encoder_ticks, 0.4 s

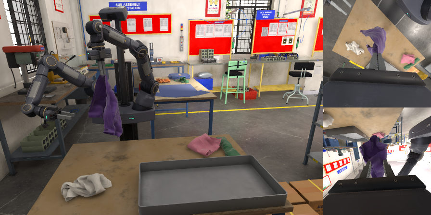R joints 41 38 5 91 44 90 41, 434 -263 256, 6 98 -20, -100 6 0, 35. L joints -38 47 19 36 -31 115 -102, 461 -52 498, 0 7 -100, -56 83 5, 2. Torso joints 579. Base. Camera 1581 164 665, -95 7 -32, 9 100 -3
2511,2479,2106,3089,2543,3070,2514,35,1618,2580,2265,2461,1693,3361,886,2,579,0,0,2048

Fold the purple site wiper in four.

2502,2491,2114,3079,2547,3076,2517,35,1611,2583,2236,2451,1713,3356,735,0,580,0,0,2048
